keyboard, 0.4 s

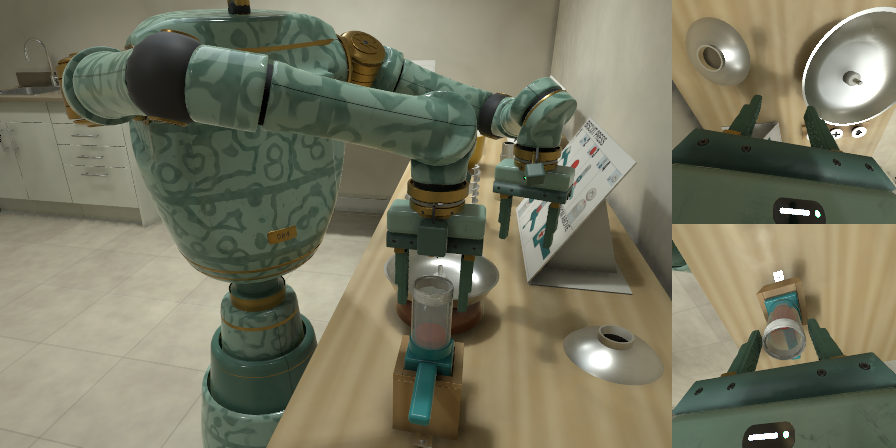R 110 329 529, 0 100 -2, 96 0 -29, 64. L 305 346 738, 0 100 1, -82 -1 57, 60. Base. Camera 1318, -1 39 92, 100 4 0

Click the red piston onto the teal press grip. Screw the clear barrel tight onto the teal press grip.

R> d1 f1 x22
